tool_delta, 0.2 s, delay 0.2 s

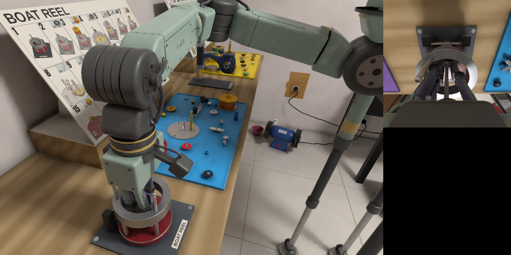R -79 342 256, 0 100 0, 33 0 94, 13. Camera 387, 1 55 84, 100 -1 0

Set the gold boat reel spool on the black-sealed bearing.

R500500500500500500515
